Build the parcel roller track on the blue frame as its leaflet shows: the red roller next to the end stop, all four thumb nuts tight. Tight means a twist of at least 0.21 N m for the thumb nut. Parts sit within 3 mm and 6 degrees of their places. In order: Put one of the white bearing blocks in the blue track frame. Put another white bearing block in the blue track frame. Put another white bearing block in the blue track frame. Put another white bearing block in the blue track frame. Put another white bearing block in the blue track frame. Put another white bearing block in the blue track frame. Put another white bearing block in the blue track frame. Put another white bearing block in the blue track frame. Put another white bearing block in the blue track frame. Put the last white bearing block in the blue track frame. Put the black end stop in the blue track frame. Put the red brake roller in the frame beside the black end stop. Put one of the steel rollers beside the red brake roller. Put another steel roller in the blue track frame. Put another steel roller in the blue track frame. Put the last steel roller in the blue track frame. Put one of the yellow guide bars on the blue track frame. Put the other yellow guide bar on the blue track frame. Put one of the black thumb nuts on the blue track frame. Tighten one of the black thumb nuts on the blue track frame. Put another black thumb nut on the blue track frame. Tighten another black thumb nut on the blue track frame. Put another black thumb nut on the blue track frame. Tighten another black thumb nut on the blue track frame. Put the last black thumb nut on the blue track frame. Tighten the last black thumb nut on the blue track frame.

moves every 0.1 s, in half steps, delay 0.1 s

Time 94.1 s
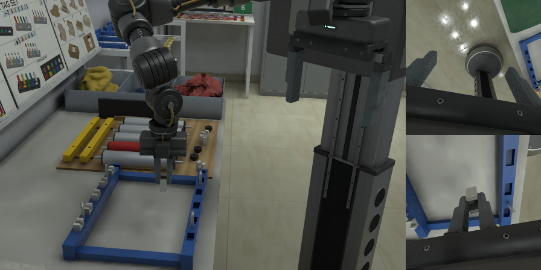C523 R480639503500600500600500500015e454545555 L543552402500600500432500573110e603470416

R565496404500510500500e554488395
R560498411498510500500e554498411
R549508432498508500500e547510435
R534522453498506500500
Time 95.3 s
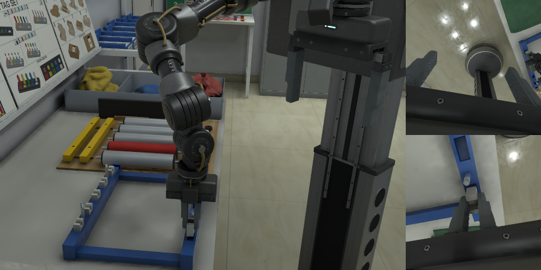C523 R497654480500600500600500491015e474554527 L543552402500600500432500573110e603470416

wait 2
R500506500
R500512500
R500514502
R500512500
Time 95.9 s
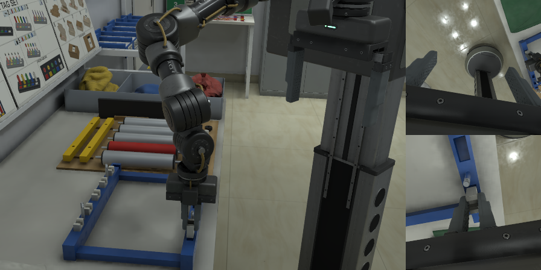C523 R497655480500600500600500491015e474555527 L543552402500600500432500573110e603470416

R500514500
R500516500
R500518502
R500520502
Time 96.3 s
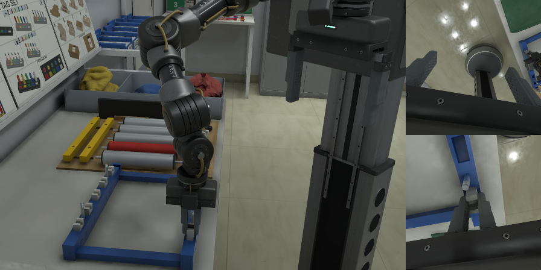C523 R497658480500600500600500491015e475557527 L543552402500600500432500573110e603470416

R500514500
hold
hold
hold
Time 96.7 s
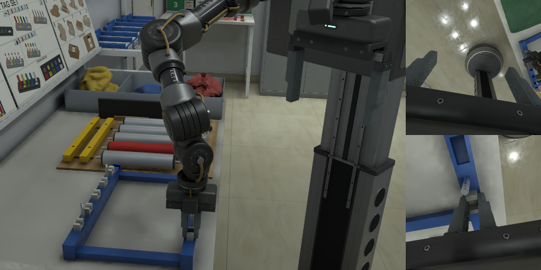C523 R497660480500600500600500491015e476558527 L543552402500600500432500573110e603470416

R500502500500500500519
hold
hold
hold
R500496500
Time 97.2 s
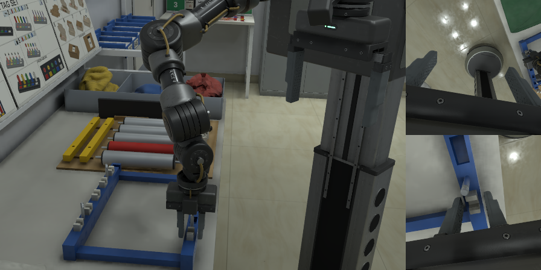C523 R497660480500600500600500491034e476559527 L543552402500600500432500573110e603470416

R498474502
R495448505e477462505
R484422516e458444518
R474412532500502500500e448438532
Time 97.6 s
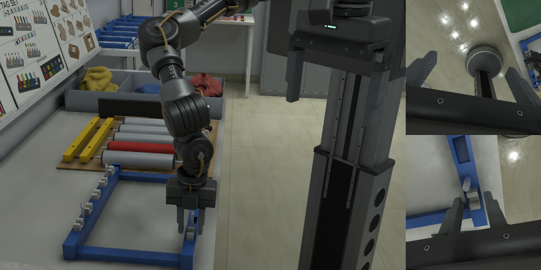C523 R496656480500600500600500491034e474555527 L543552402500600500432500573110e603470416

R455420555500508500500
R442440573500512498500
R430468587502514498500
R424484592502514500500
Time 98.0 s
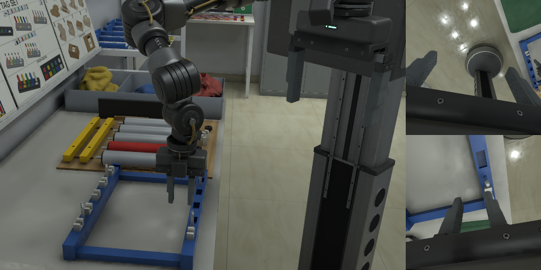C523 R487640491500600499599500486034e459544542 L543552402500600500432500573110e603470416

R425496596502514500500e452486600
R429498595500512500500e458484601
R436498600500512500500
R448498604500512500500
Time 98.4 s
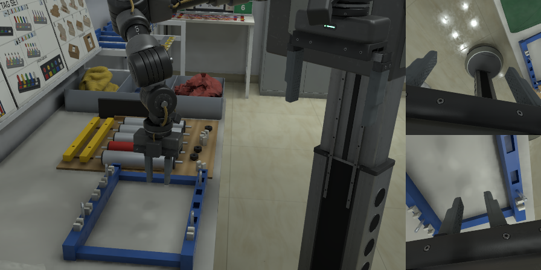C523 R474638508500600500598500478034e452542557 L543552402500600500432500573110e603470416

R464498612500512500500
R478498616500512500500
R491498619500512500500
R501498619502512500500e498488611
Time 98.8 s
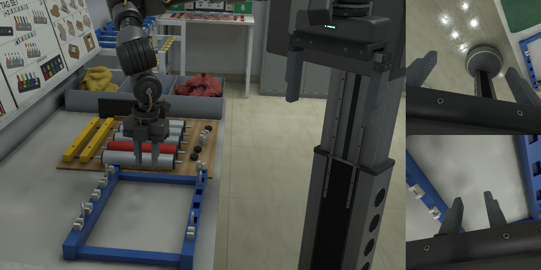C523 R466638529500600499595500470034e448541580 L543552402500600500432500573110e603470416

R513496617502510500500e503486609
R521496616500510500500e512488611
R527498617500510498500e520490612
R531500617500508498500
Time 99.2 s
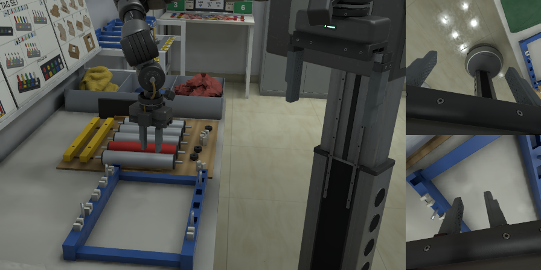C523 R468637555499600500593500462034e449538608 L543552402500600500432500573110e603470416

R536500612500508500500
R540498611500508500500
R544498611502508500500
R548498610502506500500
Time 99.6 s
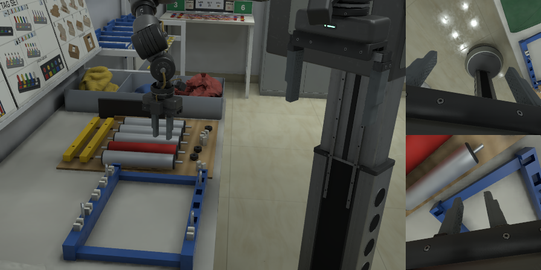C523 R474637575500600500591500458034e454537624 L543552402500600500432500573110e603470416

R551498606500506500500
R552498608500508500500
R550498608500508500500
R552498608500506500500
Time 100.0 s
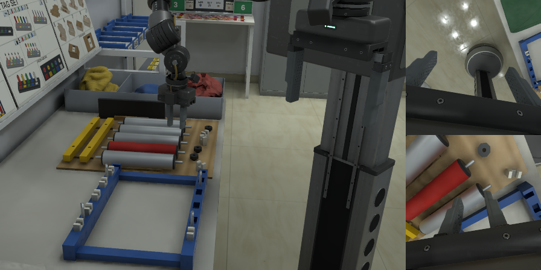C523 R483637596500600500588500453034e466532645 L543552402500600500432500573110e603470416

R552500608500506500500
R552502608500508500500e583444575
R551508606500508500500e570448555
R549518604498508500500e545454530
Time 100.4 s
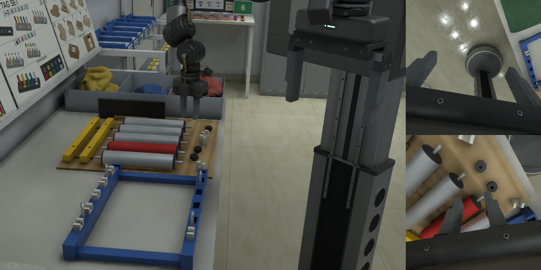C523 R495637620500600500586500448034e485520664 L543552402500600500432500573110e603470416

R547532600500508500500e502470502
R539546589500506500500e473508480
R530564568e453546466
R521576549e450574463
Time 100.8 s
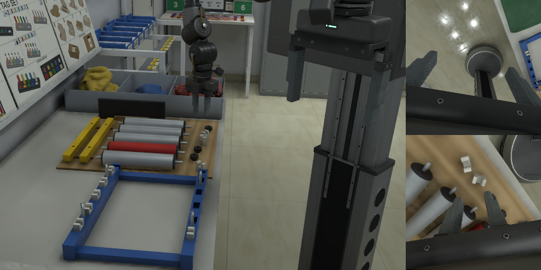C523 R503643637500600501583500445034e485517663 L543552402500600500432500573110e603470416

R512570529
R508552513
R505528503500502500500
R502512500
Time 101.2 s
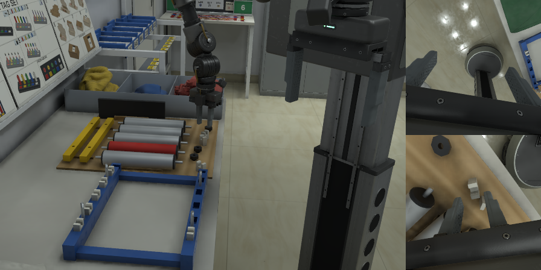C523 R506657644500600500583500445034e476532656 L543552402500600500432500573110e603470416

hold
hold
hold
hold
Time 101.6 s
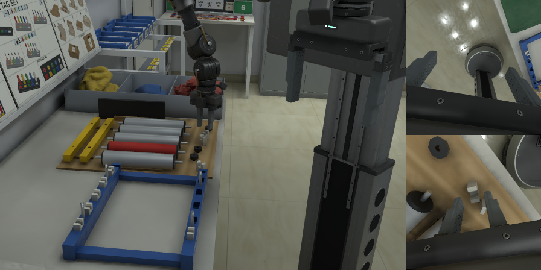C523 R506658644500600500583500444034e476532656 L543552402500600500432500573110e603470416

R500516500
R502532498500498500500
R502538498e496540488
R500532500
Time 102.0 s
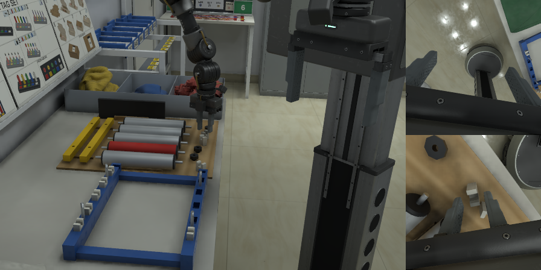C523 R506662644500600500583500445034e475536654 L543552402500600500432500573110e603470416

R500520502
hold
hold
hold
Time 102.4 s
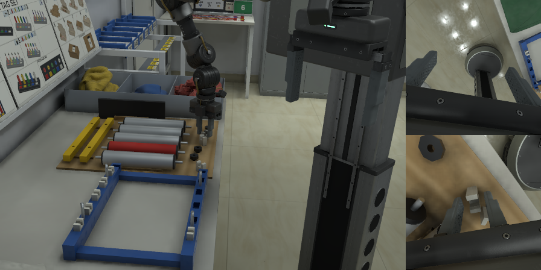C523 R506665644500600500583500445034e475540653 L543552402500600500432500573110e603470416

R500500500500500500466
R500500500
hold
hold
hold
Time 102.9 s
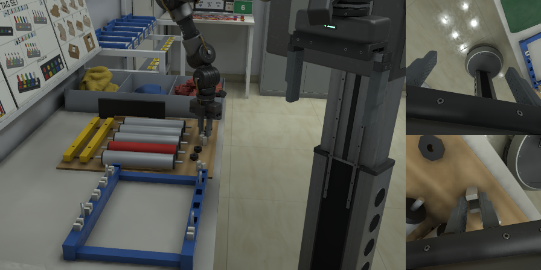C523 R506665644500600500583500445016e475540653 L543552402500600500432500573110e603470416

hold
R500486500
R500462500
R500436498
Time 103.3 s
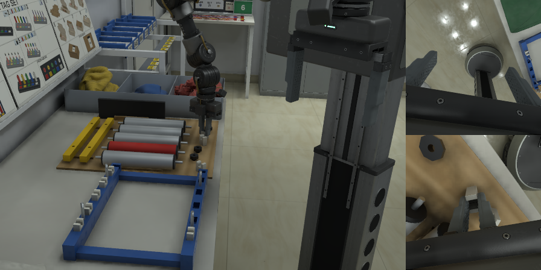C523 R506664644500600500583500445015e475539653 L543552402500600500432500573110e603470416

R497420492
R489426477
R476448457500496500500
R462474431500494500500
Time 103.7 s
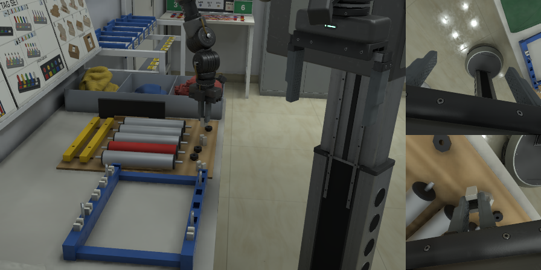C523 R505649641500600500583500445015e479525658 L543552402500600500432500573110e603470416

R449492412500494500500
R441502401500492500500
R439504398500492500500
R441504397500492500500
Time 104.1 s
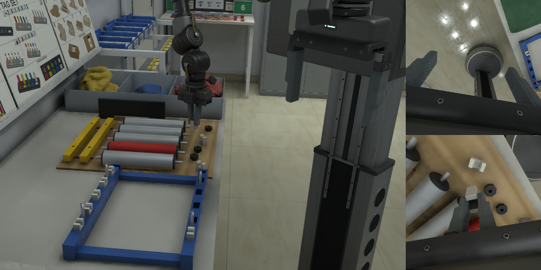C523 R493648622500600500586500450015e476526656 L543552402500600500432500573110e603470416

R443504397500492500500
R443504397500492500500
R441504397502492500500
R443504397502492500500
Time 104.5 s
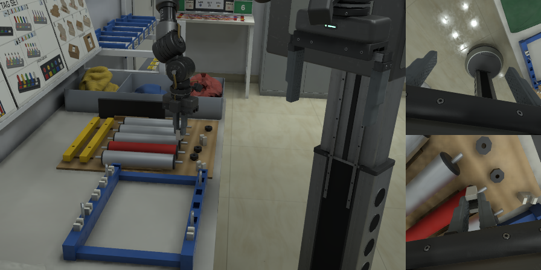C523 R483648604500600499589500454015e471533650 L543552402500600500432500573110e603470416

R445504395500492500500
R454504393500492500500
R462504388500492500500
R471504385500492500500
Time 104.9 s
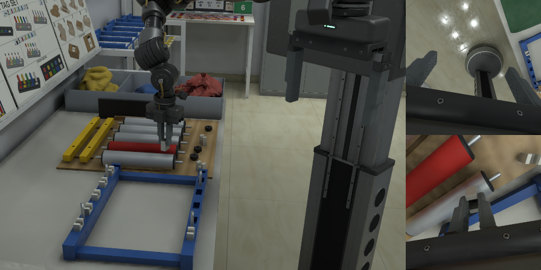C523 R473649583500600500591500459015e462544636 L543552402500600500432500573110e603470416

R477504384500492502500
R489504382502492500500e465534386
R499504381500490500500e470526377
R510504383500490502500e478524378
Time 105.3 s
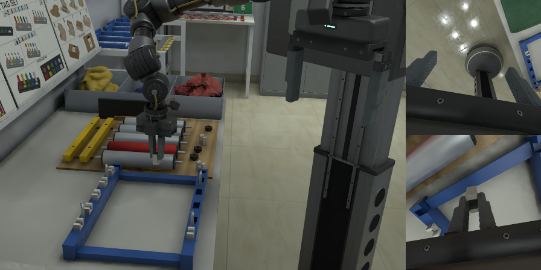C523 R469650560501600500593499464015e455553616 L543552402500600500432500573110e603470416

R520506384500488502500e489528380
R530506385500486500500e497528381
R536506388500484500500
R545506393500484500500e509516380
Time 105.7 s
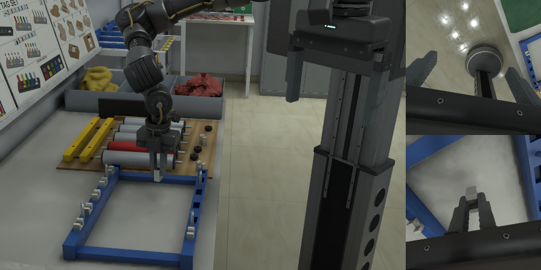C523 R474652534500600500596500473015e453559586 L543552402500600500432500573110e603470416

R549504394500486500500e515508377
R556504395500486500500e518496374
R560504398500486500500e527498379
R565504404500486500500e536504388
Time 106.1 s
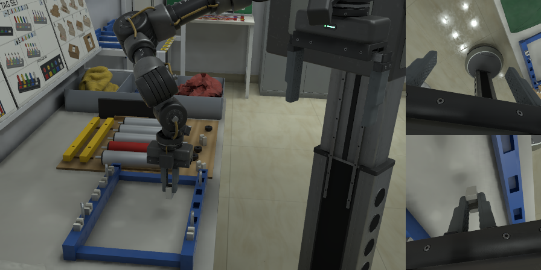C523 R484653516500600500598500482015e455560568 L543552402500600500432500573110e603470416

R566504412500488500500e543512403
R557504429498490500500e539504420
R545502447498492500500e531492433
R528500468e518486455
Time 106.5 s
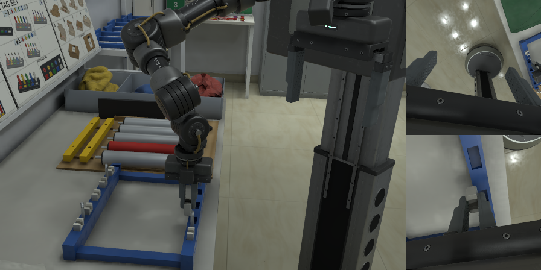C523 R496654500500600500599500490015e463561547 L543552402500600500432500573110e603470416

R512500484e509492477
hold
R500500500
hold
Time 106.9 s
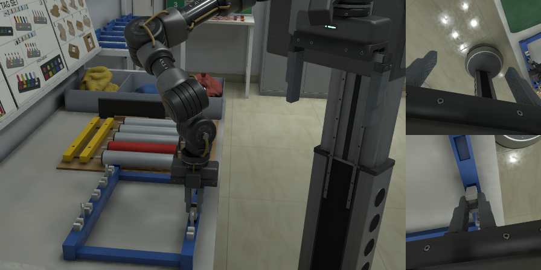C523 R498654497500600500600500491015e466559541 L543552402500600500432500573110e603470416

hold
hold
R500506500
R500512500
R500514500
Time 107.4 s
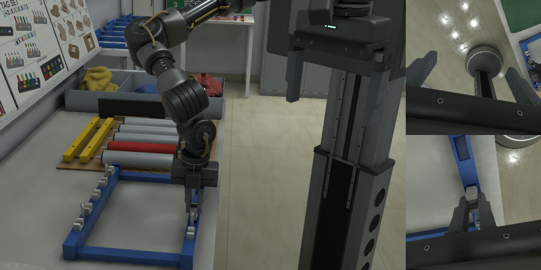C523 R498654497500600500600500491015e466559541 L543552402500600500432500573110e603470416

R500512500
R500514500
R502516500
R502520500
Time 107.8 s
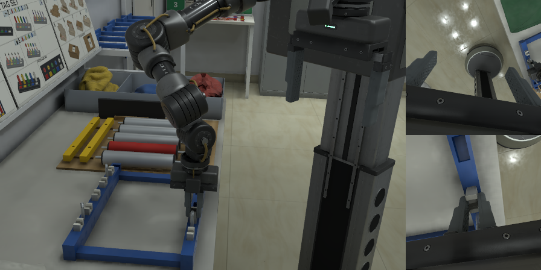C523 R498657497500600500600500491015e466561541 L543552402500600500432500573110e603470416

R500520500
hold
R500504500
hold
hold
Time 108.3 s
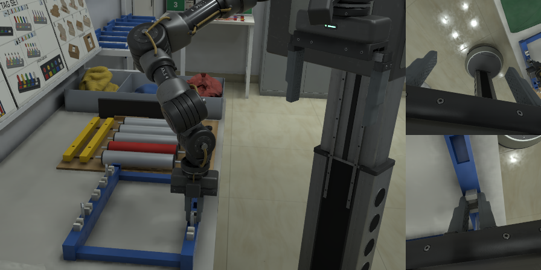C523 R498660497500600500600500491015e468563541 L543552402500600500432500573110e603470416

R500504500500500500521
hold
hold
hold
hold
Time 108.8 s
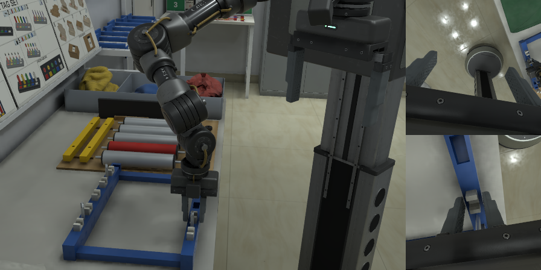C523 R498660497500600500600500491036e468563541 L543552402500600500432500573110e603470416

hold
R500484500
R500460502
R493442511
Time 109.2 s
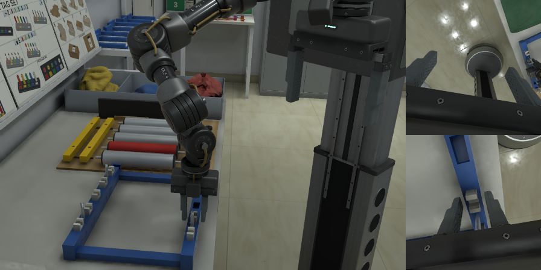C523 R498659497500600500600500491036e467563541 L543552402500600500432500573110e603470416

R484440529
R470454557e458464548
R457472581500498500500
R448488600
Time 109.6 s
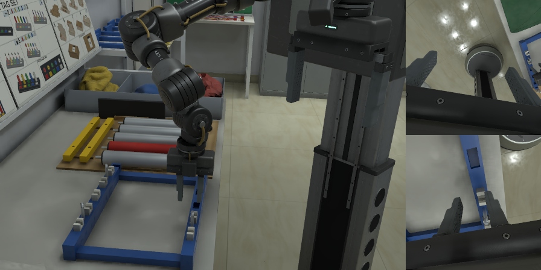C523 R494648504500600500600500491036e462556546 L543552402500600500432500573110e603470416

R443494607
R443494611502498498500
R443494609
R447494607500498500500e477474619
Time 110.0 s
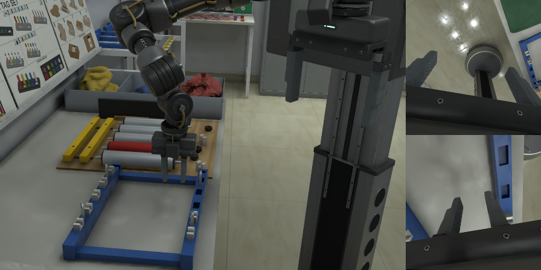C523 R483647525500600500600500492036e453553568 L543552402500600500432500573110e603470416

R445494609e484470617
R445494609500498500500
R443494607
R445494609500498500500
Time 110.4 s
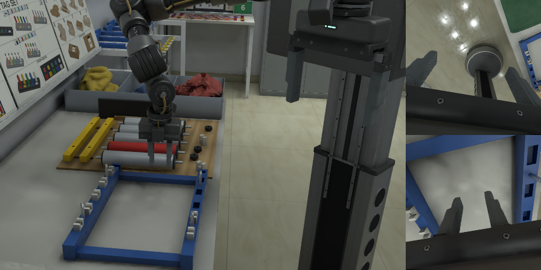C523 R472646546500600500600500494036e449548592 L543552402500600500432500573110e603470416

R447492609500498500500
R451492612500498500500
R453494612500498500500
R458494615
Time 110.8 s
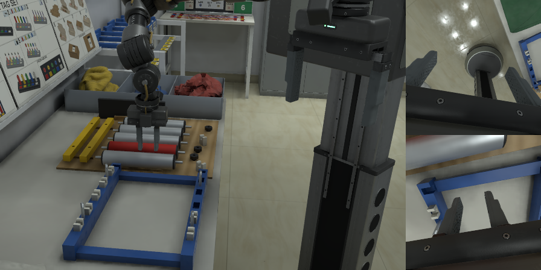C523 R462644568500600500600500495036e452542616 L543552402500600500432500573110e603470416

R462492615500498500500
R464492614
R468494616500498500500
R474492617
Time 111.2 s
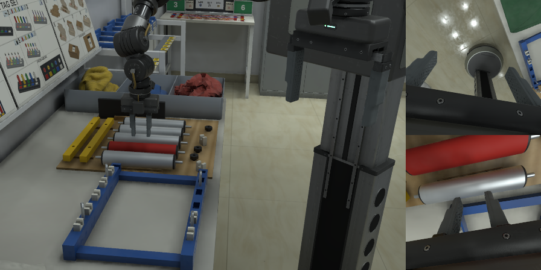C523 R454643591500600500600500496036e460535636 L543552402500600500432500573110e603470416

R479492618500498502500
R483492620500498502500
R487492621500496500500
R491492620
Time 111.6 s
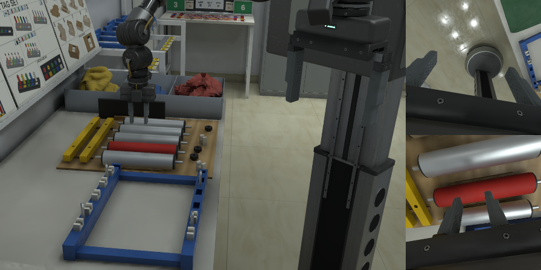C523 R450641614500600500600500498036e470528650 L543552402500600500432500573110e603470416

R495492620
R503492621502498502500e549474544 Le498500500
R509492620e548478540
R513492619500498500500
